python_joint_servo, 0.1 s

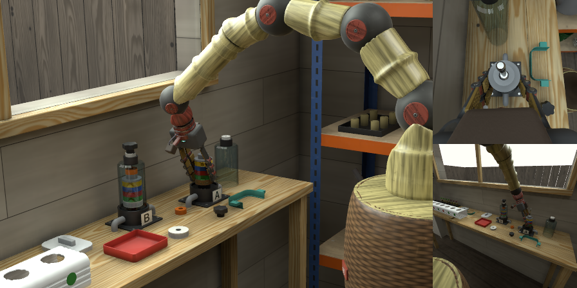R joints 35 40 32 60 -35 53 111, 545 -514 83, -25 -39 -89, -84 55 0, 52. Torso joints 245. Base. Camera 465 1496 695, 2 -97 -25, -100 -1 -2
arm.servo_j([0.610, 0.695, 0.561, 1.039, -0.614, 0.921, 1.940])
arm.gripper.move(0.052)
torso.move(0.245)
base.move(0.000, 0.000, 0.000)

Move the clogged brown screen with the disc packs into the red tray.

arm.servo_j([0.610, 0.647, 0.545, 1.059, -0.596, 0.955, 1.911])
arm.gripper.move(0.040)
